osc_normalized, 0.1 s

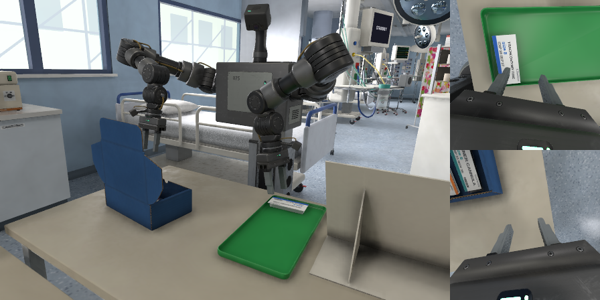R 465 -248 145, 17 0 -98, 1 -100 0, 52. L 393 281 85, 6 24 -97, 98 -17 1, 60. Base. Camera 1231 667 459, -78 -56 -27, -58 81 2

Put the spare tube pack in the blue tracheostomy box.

[0.000, 0.000, 0.000, 0.000, 0.000, 0.000, 0.05, -0.067, 0.039, -0.007, -0.004, -0.008, 0.110, -0.09, 0.000, 0.000, 0.000]
